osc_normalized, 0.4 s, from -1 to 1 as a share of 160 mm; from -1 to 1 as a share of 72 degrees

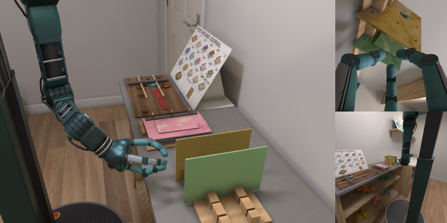R 355 -312 105, 93 -34 -12, 12 -2 99, 24, tips 0 -21 152, 17 10 152, -18 10 153. Base. Camera 212 -948 630, 21 84 -49, 97 -25 0

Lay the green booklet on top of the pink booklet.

[-0.031, -0.192, -0.005, -0.151, -0.011, 0.112, 0.67, 0.000, 0.000, 0.000, 0.000, 0.000, 0.000, 0.000, 0.000, 0.000, 0.000, 0.000, 0.000]
